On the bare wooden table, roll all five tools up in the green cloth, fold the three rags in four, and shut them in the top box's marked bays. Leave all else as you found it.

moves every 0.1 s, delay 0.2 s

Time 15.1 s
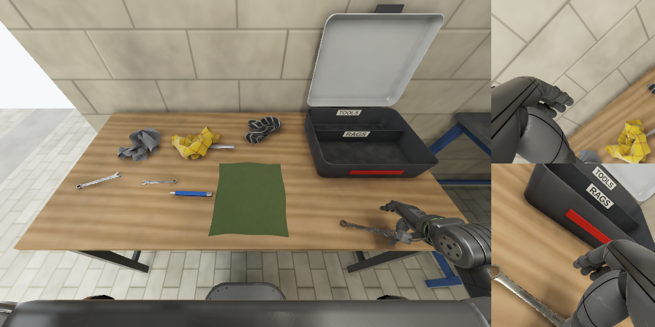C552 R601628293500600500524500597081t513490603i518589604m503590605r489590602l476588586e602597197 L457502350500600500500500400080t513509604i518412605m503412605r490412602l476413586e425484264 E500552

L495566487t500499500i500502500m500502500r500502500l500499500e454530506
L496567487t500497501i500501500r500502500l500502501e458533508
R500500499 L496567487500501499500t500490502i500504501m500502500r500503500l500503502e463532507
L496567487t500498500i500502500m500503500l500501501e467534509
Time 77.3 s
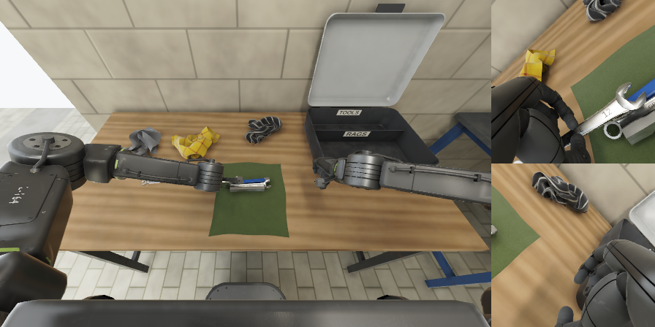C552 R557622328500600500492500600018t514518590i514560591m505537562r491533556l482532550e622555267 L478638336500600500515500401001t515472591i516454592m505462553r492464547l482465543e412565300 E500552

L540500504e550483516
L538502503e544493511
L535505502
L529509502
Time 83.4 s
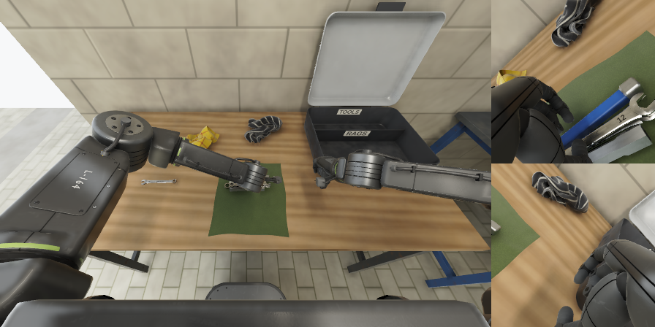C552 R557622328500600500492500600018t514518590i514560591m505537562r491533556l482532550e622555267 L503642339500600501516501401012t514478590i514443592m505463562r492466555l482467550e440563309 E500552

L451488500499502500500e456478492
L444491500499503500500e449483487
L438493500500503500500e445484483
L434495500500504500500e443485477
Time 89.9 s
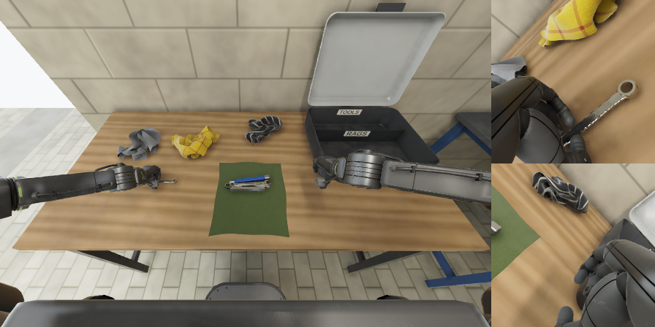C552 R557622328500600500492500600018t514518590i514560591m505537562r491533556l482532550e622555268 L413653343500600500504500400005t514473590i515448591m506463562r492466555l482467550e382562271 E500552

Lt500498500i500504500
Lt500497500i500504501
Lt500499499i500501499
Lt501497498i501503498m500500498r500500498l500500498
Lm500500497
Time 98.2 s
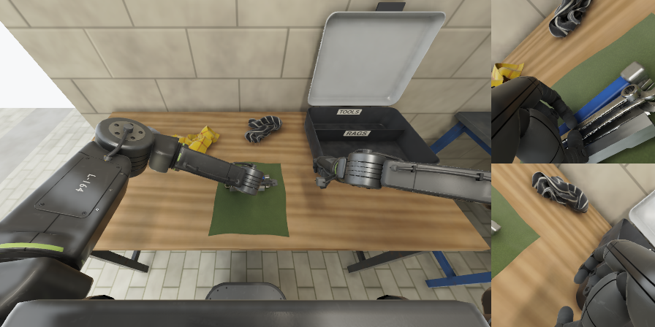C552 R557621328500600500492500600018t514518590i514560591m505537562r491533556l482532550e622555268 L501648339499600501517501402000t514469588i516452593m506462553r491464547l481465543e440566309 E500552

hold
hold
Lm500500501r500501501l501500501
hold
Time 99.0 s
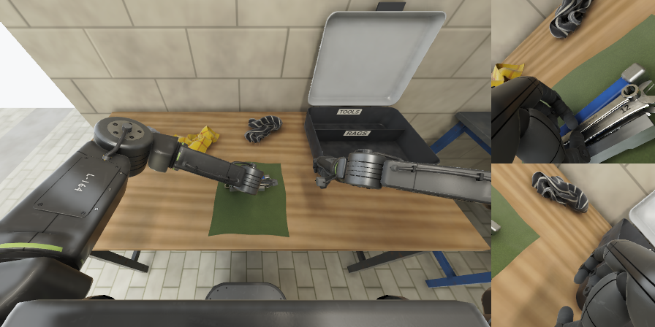C552 R557621328500600500492500600018t514518590i514560591m505537562r491533556l482532550e622555267 L501647339499600500517501402000t515470590i516452593m506462554r492465549l482465544e439566308 E500552

hold
Li500498500m500500501
Lt500503500i500496499m500501504r500500501l500500502
Lt499504500i499494499m500500505r500503503l501501504
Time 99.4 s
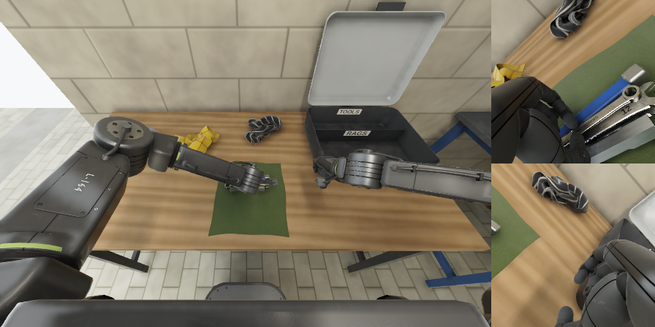C552 R557621328500600500492500600018t514518590i514560591m505537562r491533556l482532550e622555267 L501647339499600500517501402003t515472590i515450593m506462554r492464548l481465543e439566308 E500552

L499499499m500500505r500501503l501501503
Li499498500m500500505r500502505l501501504
hold
Lr500501504l501501502
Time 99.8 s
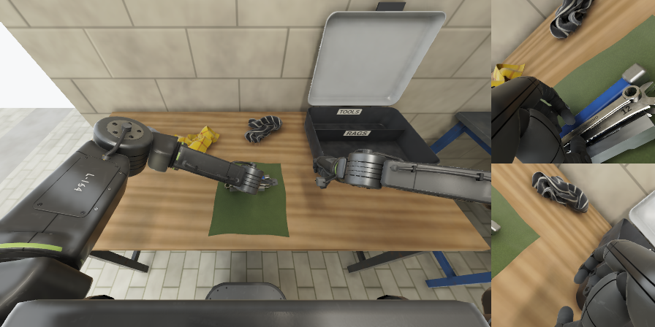C552 R557621328500600500492500600018t514518590i514560591m505537562r491533556l482532550e622555267 L501647339499600500517501402009t514475590i515445592m506463558r492465550l481466546e439566308 E500552

Lr500500502l500500501
Ll500500501
Lr500500501
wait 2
L499490499t500501500i500499499
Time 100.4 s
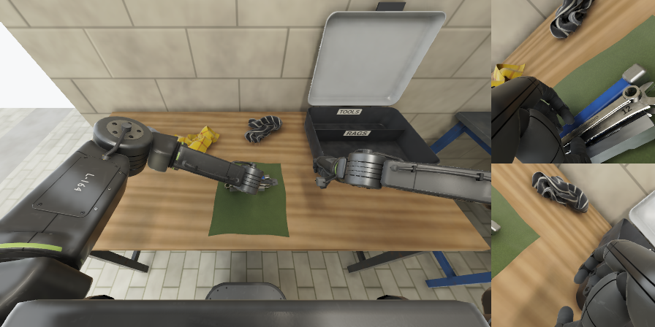C552 R557621328500600500492500600018t514518590i514560591m505537562r491533556l482532550e622555267 L501647339499600500517501402009t514476590i514445592m506463562r492466555l482467550e439565308 E500552

L498481499t500503500i500498499
L495471500e491478502
L489466502500501499500t500503500i500498500e490464503
L477467506500505499500t500503500i500498500e478460500
L465470510499509499500t500503500i500497500
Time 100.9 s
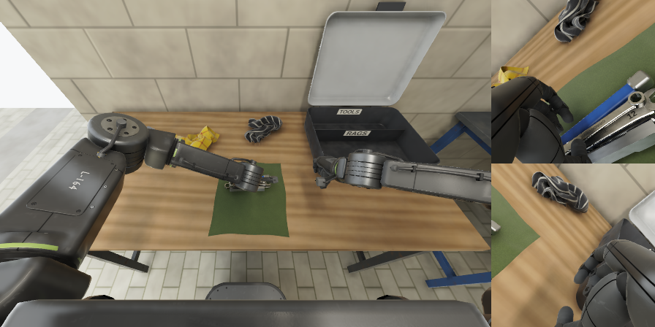C552 R557621328500600500492500600018t514518590i514560591m505537562r491533556l482532550e622555267 L500642339499600501517501402012t514478590i514443591m506463562r492466555l482467550e438563309 E500552

L456476514499513500500i499497500
L451482516499516500500t500503500i499497500
L450487517500517500500i500497500e451481482
L452491517500518500500t500503500i500497500e453486480
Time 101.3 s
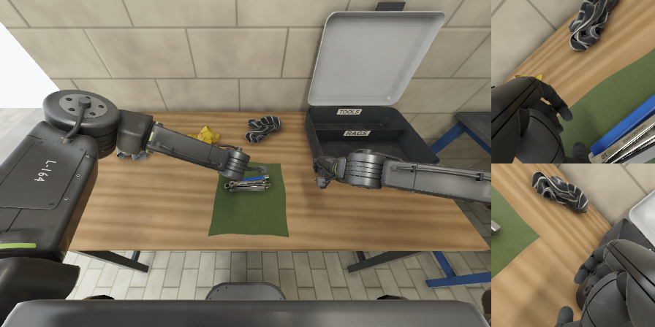C552 R557621328500600500492500600018t514518590i514560591m505537562r491533556l482532550e622555267 L491633342500600500509500400017t514481590i514440591m506463562r492466555l482467550e428551308 E500552

L460494514500515500500e460494481
L469497510500512500500t500502501e469502484
L481499506500508500500e480505489
hold
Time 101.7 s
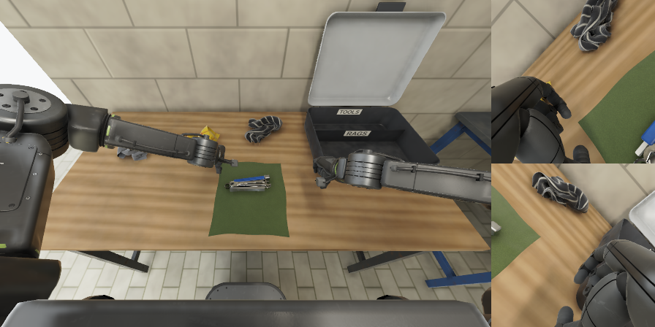C552 R557622328500600500492500600018t514518590i514560591m505537562r491533556l482532550e622555267 L477629348500600500490500400022t514484590i514437591m506463562r492466555l482467550e413546302 E500552

hold
hold
hold
L499499499
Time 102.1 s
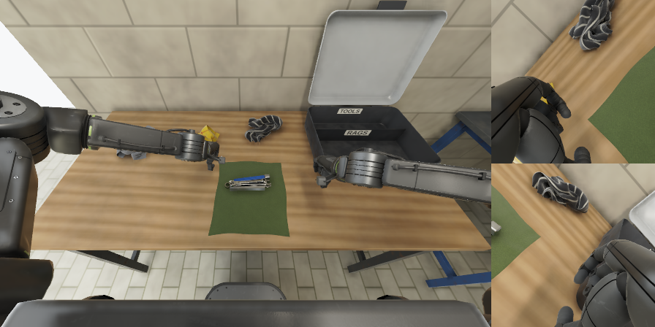C552 R557620328500600500492500600018t514518590i514560591m505537562r491533556l482532550e622554267 L472628350500600500483500401023t514485591i514436591m506463562r492466555l482467550e408546299 E500552

hold
Li500499502
Lt500504506i498494508
Lt501512512i498485512
Lt500520512i499481510
Lt501520507i501485505
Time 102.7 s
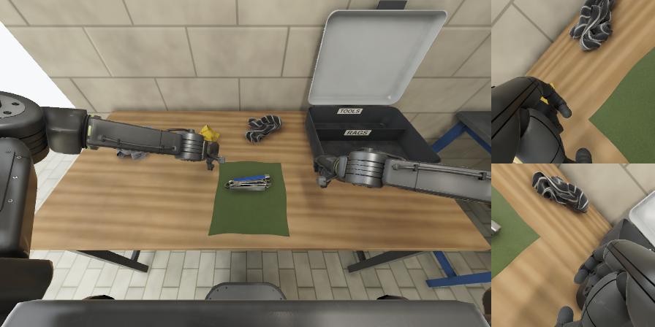C552 R557620328500600500492500600018t514518590i514560591m505537562r491533556l482532550e622554267 L472628350500600500483500401027t514488594i513432597m506463562r492466555l482467550e408546299 E500552

Lt499513501
Lt499506499i501496499
Lt498502499
hold
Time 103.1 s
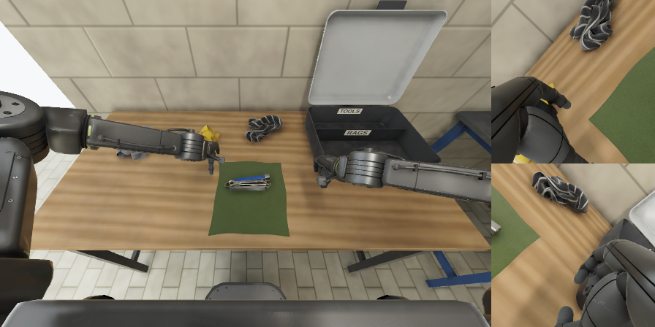C552 R557620328500600500492500600018t514518590i514560591m505537562r491533556l482532550e622554267 L472628350500600500483500401058t514509604i513413605m506463562r492466555l482467550e408546299 E500552

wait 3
Rt500499501i499501502
Rt500496506i498506508
Rt500486513i498516513
Rt500477512i499521510
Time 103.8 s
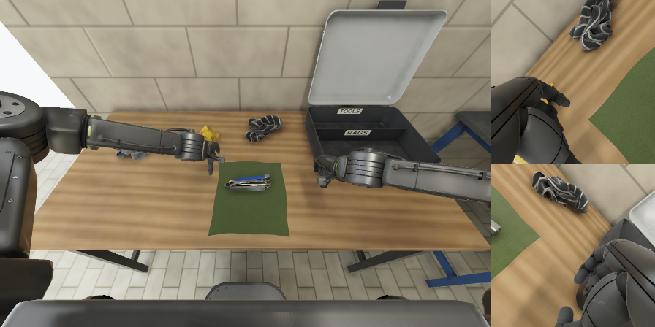C552 R557620328500600500492500600018t514518591i514561592m505537562r491533556l482532550e622554267 L472628350500600500483500401061t512510603i513411604m506463562r492466555l482467550e408546299 E500552

Rt501477506i501521503
Rt499484500
hold
Ri500501500
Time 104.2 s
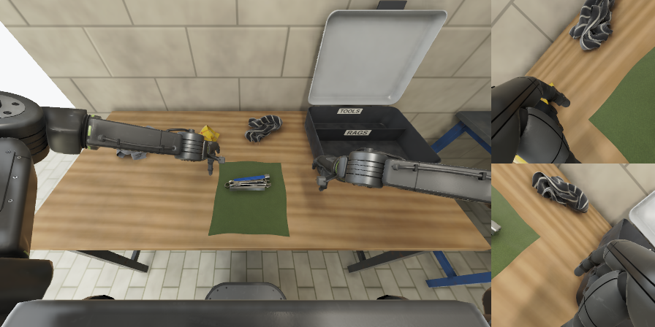C552 R557620328500600500492500600051t514497604i512584605m505537562r491533556l482532550e622554267 L472628350500600500483500401061t512510603i513411604m506463562r492466555l482467550e408546299 E500552

hold
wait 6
R496499501500497500500t500503501i500497501 L500500500500503500500t500497501i500503501
R493499504500494500500t500507502i500494502 L501500501501506500500t500494502i499506502
R488500508500489500500t500509502i500491502r500500499 L502500503501511500500t500494501
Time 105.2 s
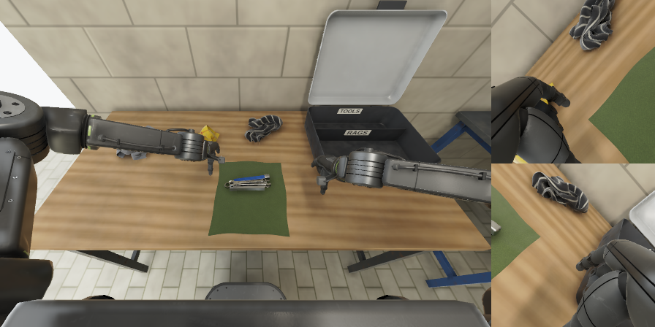C552 R557620328500600500492500600061t513489603i513589604m505537562r491533556l482532550e622554267 L472628350500600500483500401061t512510603i513411604m506463562r492466555l482467550e408546299 E500552

R485500511500486500500t500504501i500496501r500501500 L503500505500515500500t500495501i500506501
R483501513500484500500t500504500i500496500 L504500506500517500500t500495500i500505500
R482502513500483500500i500497499 L504500506500518500500t500496500e498503499
R483502514501482500500t500503499 L503501506501518500500t500496500i500504500
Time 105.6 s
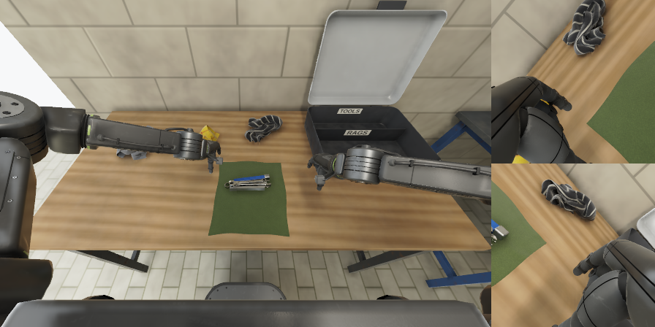C552 R554620330500600500483500598050t513497605i513581606m505537562r491534555l482532550e621554269 L472628351500600500474500403051t513504605i512418606m506463562r492466555l482467550e407546299 E500552

R483503514501482500500t500503500i500496500 L503502506500518499500t500496500i500505500e498505499
R483503514501482500500t499504500i499495500 L504502506500518499500t500496500e501505501
R483504514500482500500t499505500i499494500 L504502506500518500500t500496500i500504500e503504502
R484504515500482500500i500496500r500499500 L504502506500518500500t500496500i500504500e503505502
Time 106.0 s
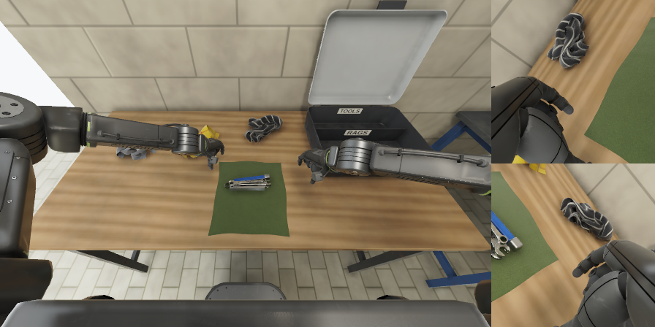C552 R549621335500600500464500593044t513500605i513577605m505537562r491534556l482532550e618554274 L474628353500600500455500411043t513499605i512424605m506463562r492466555l482467550e407546298 E500552

R484505515500482500500t500503500i500495500 L503503506501517500500i500505500e503507502
R485505515500482500500t500503500e490497515 L503503506501517500500t500497500i500504500e504508503
R485506515500482500500t500503500i500495500e484494521 L503503506501517500500t500497500i500505500e504510503
R486507515500482500500t500503500i500497500e483494521 L504503505500517500500t500497500
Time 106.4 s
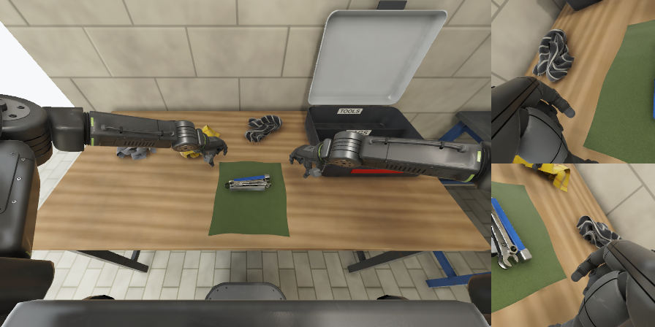C552 R544623339500600500446500584036t512505605i512571605m505537562r492534556l482532550e615553280 L475630355500600500438500421036t513495605i512429605m506463562r492466555l482467550e408548299 E500552

R486507516501483500500t500504500i500497500e482494522 L504504505500517499500t500497500i500504500
R487506516501482500500t500504500 L504504505500517499500t500496500i500502500
R487506517501482500500t500504500i500498500 L504503506501517499500t500496500i500502500
R487507518501480500500t500504500 L504504506501518500500t500496500
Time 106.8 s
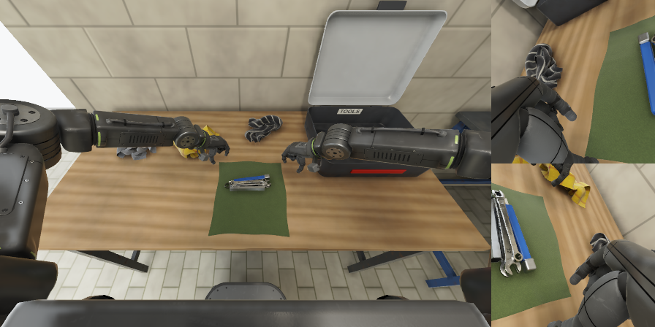C552 R539626345500600499430501571030t512509605i512566605m505537562r492533556l482532550e609551286 L476631357500600500425500434030t512491605i512434605m506463562r492466555l482467550e409551300 E500552

R486508519500479500500t501504500i501495500 L504504507501518500500i500504500
R486509521500478500500t501512498i502486497m500500498r500500498l501501499 L505505507500519500500t500489499i501513498m500500499r500500498l501500499
R486510521500477501500t500503500i500498500m500499500r500501500l501500500 L505505507500519500500t500497500i500502500m500500501r500499500l501500500
R486511521501477501500t500504500i500498500r500501500 L504506506500519500500t500499500i500498500r500500501
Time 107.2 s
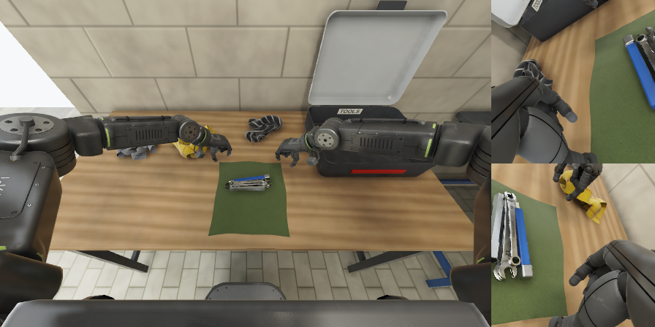C552 R535628351501600500416501555024t513513605i513564605m505537562r492533556l482532550e603553292 L478633360500600500413500450024t513487605i512436605m506463562r492466555l482467550e410558300 E500552

R487513520501478501500t500497501i499506501m500500501r500500501l500500501 L504507505500518500500t500502500r500500501l500500501
R489515517501481501500 L503509505501516500500
R491518514501484500500 L503511504501513500500
R493521509501489500500 L502515503501509500500
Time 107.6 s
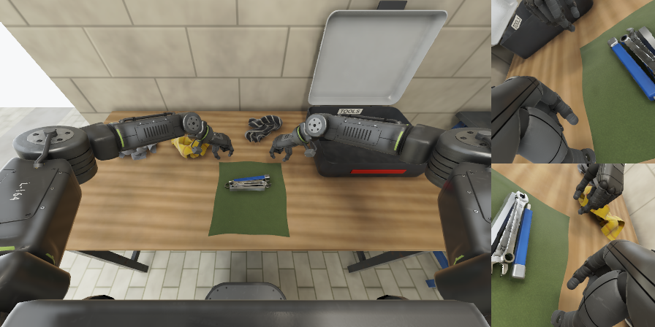C552 R531632358500600500405500532016t513519604i513559605m505536562r492534555l482533550e595562297 L479635362500600500405500469019t512483604i513439605m506463563r492466556l483467550e415565301 E500552

R496525505501493500500 L502518501500506500500
R498526501 L501522500
R499525500e486514503 L500523499
R500518499e489509504 L500517498
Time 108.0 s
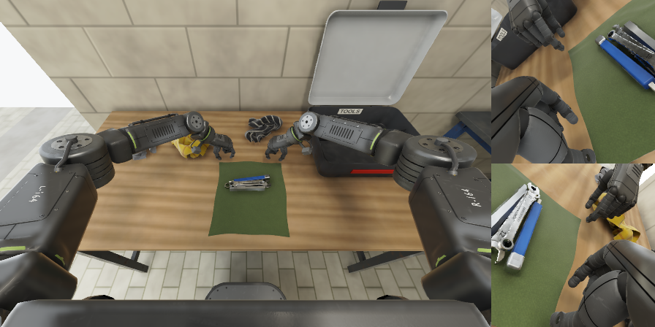C552 R528639362500600500402500518020t513517605i513562605m505537562r492534556l482533550e587569300 L480639364500600500402500481020t513483604i513438605m506463563r492466556l482467550e420570302 E500552

Re493505502 L500509499
hold
hold
hold
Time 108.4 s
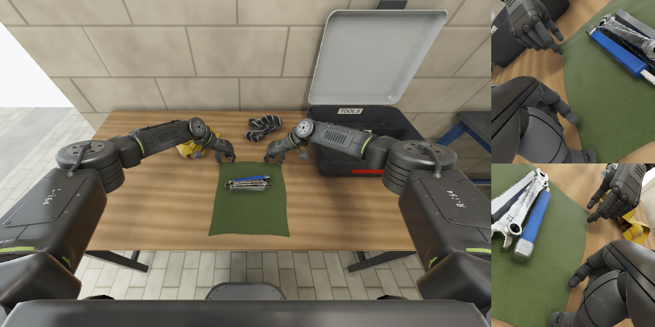C552 R528645362500600500401500517020t513517605i513562605m505537562r492534556l482533550e584572300 L480645364500600500402500482020t513483604i513438605m506463563r492466556l482467550e423574302 E500552

hold
hold
L500499498
R499498499
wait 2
L500499499
hold
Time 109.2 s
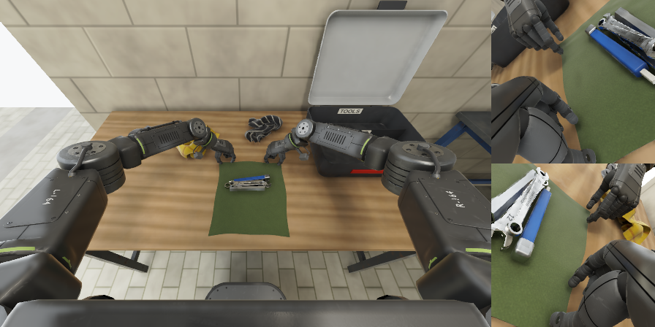C552 R528645362500600500401500517020t513517605i513562605m505537562r492534556l482533550e584573301 L480646364500600500402500482020t513483604i513438605m506463563r492466556l482467550e423574302 E500552

hold
R500501498 L500501498
R500503498 L500503498
R501505498 L500504498
R501505498 L500504498
R500504498 L500503498
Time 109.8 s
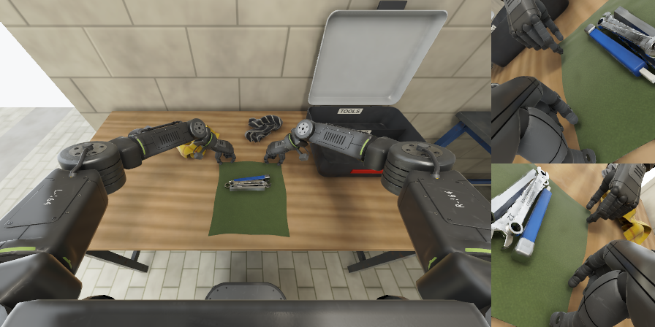C552 R528646362500600500401500517020t513517605i513562605m505537562r492534556l482533550e584573300 L480646364500600500402500482020t513483604i513438605m506463563r492466556l482467550e423575302 E500552

hold
hold
hold
hold
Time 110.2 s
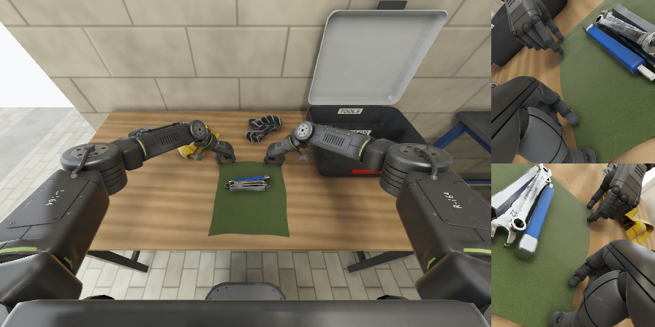C552 R528647362500600500401500517020t513517605i513562605m505537562r492534556l482533550e584574300 L480647364500600500402500482020t513483604i513438605m506463563r492466556l482467550e423576302 E500552

R500500499 L500500498
R500501499 L500501498
R500502498 L500502499
R500502498 L500502499
R500503498 L500502499
R500503499
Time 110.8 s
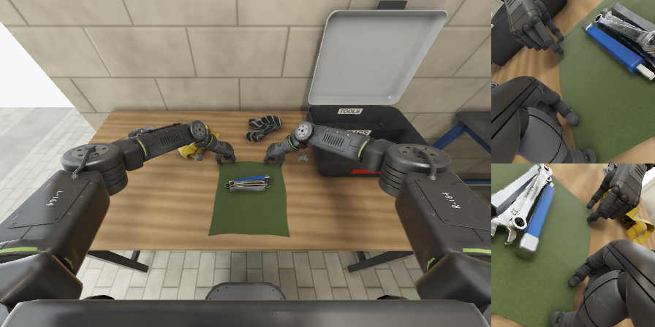C552 R528648362500600500401500517020t513517605i513562605m505537562r492534556l482533550e583574300 L480648364500600500402500482020t513483604i513438605m506463563r492466556l482467550e424576302 E500552

R500502499
Lt500499500
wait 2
Rt501503500 Lt500497500i500502500
R499502499t501509498i501494499m500500499r500500499l500500499 L501502499t501488498i501511498m500500498r500500498l500500498
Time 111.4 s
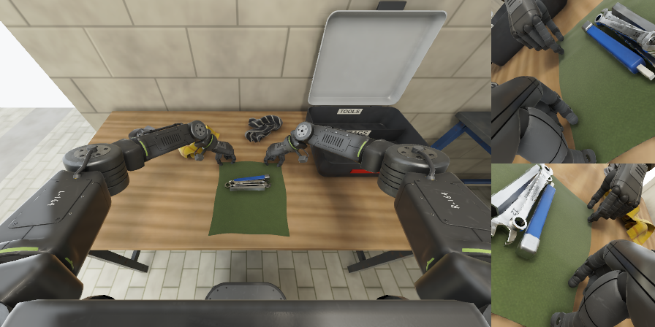C552 R528648362500600500401500517020t512517605i513562605m505537562r492534556l482533550e583575301 L480648364500600500402500482020t512484604i513439605m506463563r492466556l482467550e424576302 E500552

Rt502518496i502485497m500500497r500500497l500500498 Lt502479495i503520495m500500497
R498501500t503526492i503476493 L501502499t503472490i504527490r500500497
R498501500t503525491i503476491m500500497l501500498 L501501499t502477491i503521491m500500497l501500498
R498500499500500500500t501517493m500500497r500500498l501501498 L502499499t501488496i501510496r500500498
R498500498i502485493r500500498 L502499499t501490497m500500497r500500498l501500498
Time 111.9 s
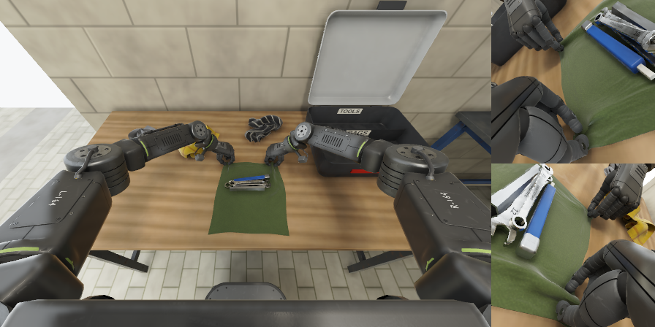C552 R528649362500600500401500517000t514533601i515549603m505537560r492534553l482533549e583575301 L481649364500600500402500482000t514465600i515456601m506463560r492466554l482467548e424577302 E500552

R498500499t501514494i502485494m500500497r500500498l500500498 L502501499t501491497i501508497r500500498l500500498
R498501499t502516493i503483492r500500498l500500498 L502501499t502490496i502509496m500500497r500500498
R498502499t501515494i502483493m500500498r500500498 L502501499t501492497i501508498r500500498l500500498
R498502499t501519492i502481491m500500498r500500498l500500498 L502502499t502488495i502511496m500500498r500500498
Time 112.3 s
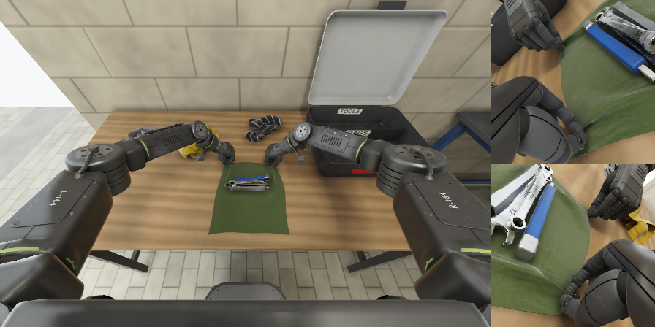C552 R527649362500600500401500517000t514535601i515548603m505537556r492534551l482534546e582575301 L481649364500600500402500482000t513464601i514457601m506463557r492466551l483467546e425577302 E500552

R498502500m500501498r500501498 L502502499t502487495i502512495m500500498l500499498
R497502500t503521490i504479489l500501498 L502502499t503481492i503516492r499499499
Ri504478489r500501499 L502502499m500499498
R497502499r500501499 L502502500t503479490i503517491r500499499l500499499
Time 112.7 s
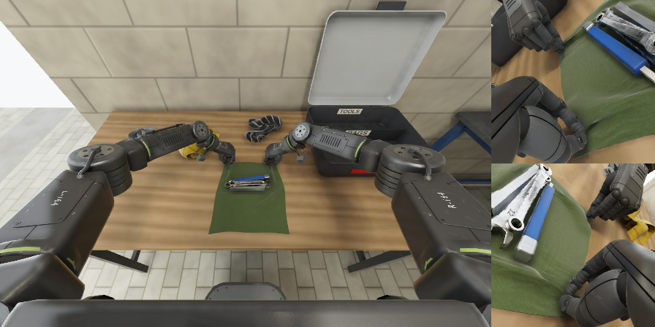C552 R527649363500600500401500517000t513535602i514548604m505537554r492534549l482534544e582575301 L482649364500600500402500482000t513465602i515458602m506463554r492467549l482467544e426577303 E500552

R497503499 L503502500t504478489i504518490r500499499
Rt503522489i504477488l500501500 Li504519489r500499499
R498502499r499501499 Lr500499499
Lt505478489
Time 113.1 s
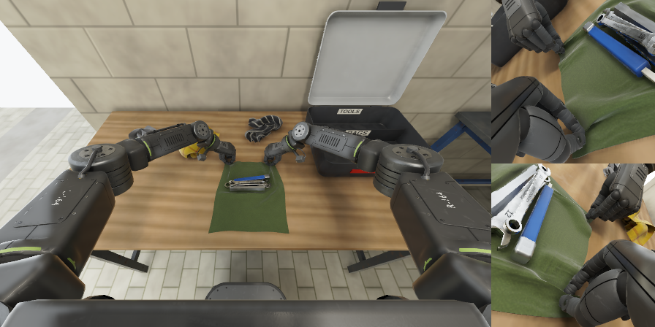C552 R526649363500600500401500517000t513535602i514547604m505538553r492535548l482535543e581575302 L482648365500600500402500482000t511464602i515459602m506462552r492465548l482465543e426577303 E500552

Lr500499500
hold
Lt506478489
hold
hold
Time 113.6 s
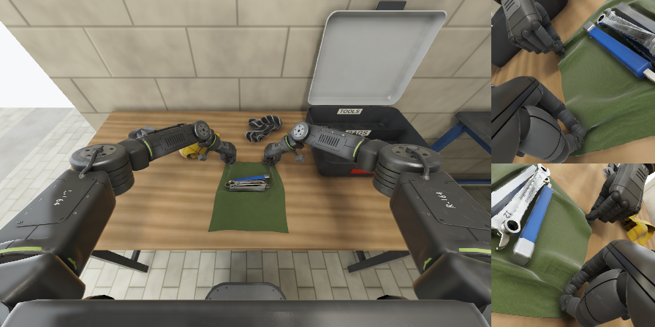C552 R525648363500600500401500517000t514535602i514547604m505538553r491536547l482536543e581575302 L483649365500600500402500482000t509463602i515460602m506462552r492464547l482465543e426577303 E500552

Li503513492
Lt507487493i502509495
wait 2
Rt502519491i503480490 Li502510494
Rt502517493i503483492
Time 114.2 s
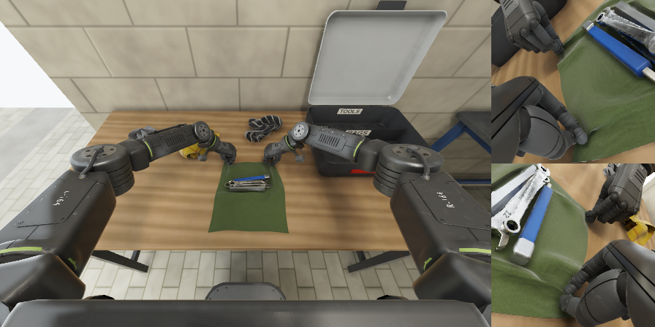C552 R526648363500600500401500517000t514535602i514547604m505538553r491536547l482536543e581575301 L483649364500600500402500482000t508455598i516468599m506462552r492464547l482465543e427577303 E500552

Rt501515494i502484493
Rt501513495i502486494
hold
R500502498t500512495i499487494
Ri502488495
Rt502511496
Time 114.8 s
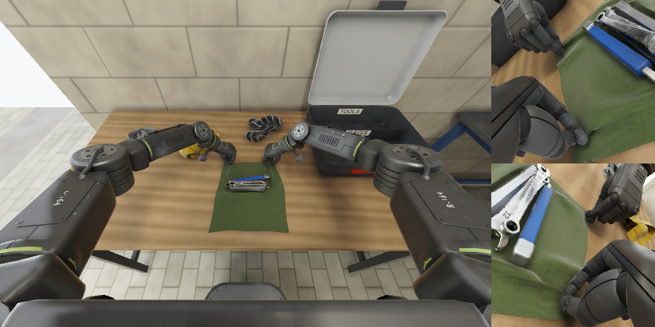C552 R525648363500600500401500517000t512535603i514547604m505538553r491536547l482536543e581575301 L483649364500600500402500482000t508455598i516469599m506462552r492464547l482465543e427577303 E500552

Ri502488496 L500498499
L500496499
L499494499t506490495i501507495m500501501l500500501
L499491498t505500500i499498501m500502503r500500502l501502502
L499489498t503512505i497486506m500500505r500503505l501501504
L499487498t503516505i497482506m500501506r500502504l500501506
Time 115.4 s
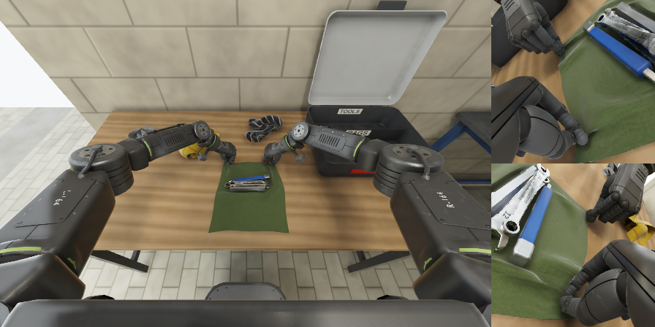C552 R525648363500600500401500517000t512535603i514547604m505538553r491536547l482536543e581575301 L483648364500600500402500482000t508455598i516469599m506462553r492464547l482465543e426577303 E500552

L498488498t503515505r500501503l500501505
L499490498m499500505r500500502
L499493499t505508503m500501503
Lm500500502r500500502l500500501
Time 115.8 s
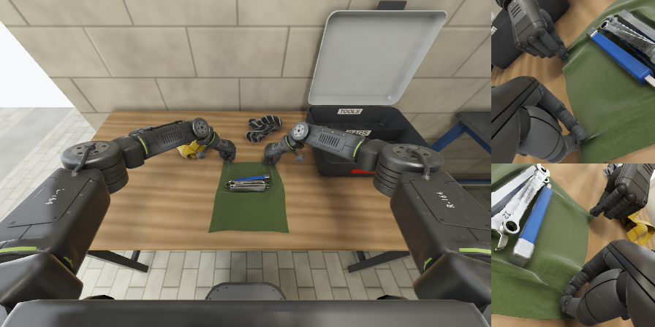C552 R525648363500600500401500517000t512535603i514547605m505538553r491536547l482536543e581575301 L482645364500600500402500482000t507464602i514458603m506464559r492466552l482467549e424575303 E500552

Lt502501500m500500501
L500499499r500500502
hold
hold
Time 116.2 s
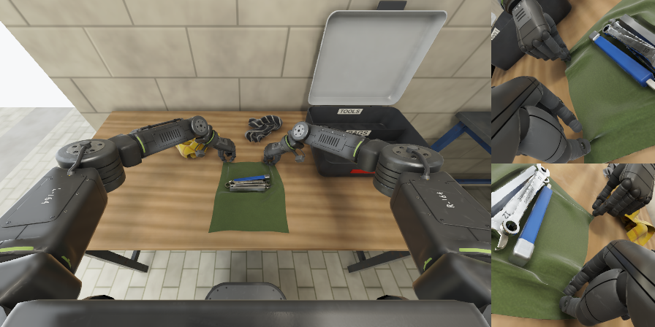C552 R525648363500600500401500517000t512535603i514547605m505538553r491536547l482536543e581575301 L482643364500600500402500482002t513472604i513450605m505464562r492466555l482467550e423574303 E500552

Li500499501
Lt500504501i500493502m500500503
Lt500515503i500483503m499496519
Lt500528501i502472501m499476537
Lt500532498i506470497m500456537
Lt500524496i506479496m501453522
Lm501471505
